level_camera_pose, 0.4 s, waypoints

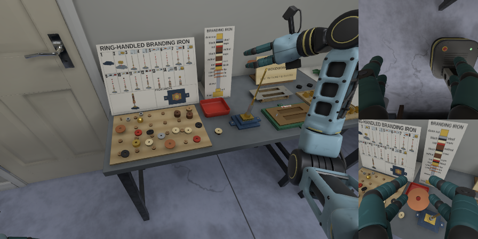R 236 222 497, -46 54 70, 83 0 55, 34, tips 19 -25 131, 19 25 131, -19 26 131, -19 -26 131. L -402 513 37, 0 100 0, 98 0 21, 112, tips 19 66 131, 19 -66 131, -19 -66 131, -19 66 131. Base. Head -12 45. Camera 1302, 0 71 71, 100 0 0
R559555374454554570583500555034t500500500i500500500m500500500r500500500 L399628259500600500598500521112t500500500i500500500m500500500r500500500 B500500500 E500500

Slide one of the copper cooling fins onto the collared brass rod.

R572557377455554571584500554035m500491498r500510497 L400628259500600500598500521112
